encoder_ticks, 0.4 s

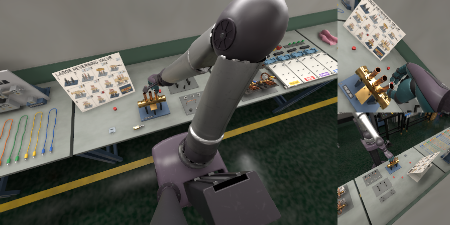R joints 24 18 32 129 1 -2 -17, 469 76 222, 4 0 -100, 95 32 4, 20, tips 15 28 124, 21 63 125, 4 64 125, -13 57 122, -27 59 109. Torso joints 813. Base. Camera 2 135 822, 44 -14 -89, -30 -95 0
2324,2252,2411,3511,2056,2023,1859,20,15,28,124,21,63,125,4,64,125,-13,57,122,-27,59,109,813,0,0,2048

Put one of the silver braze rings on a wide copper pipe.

2310,2292,2393,3518,2051,1979,1851,5,14,32,123,21,61,125,4,62,125,-13,57,122,-27,60,109,813,0,0,2048
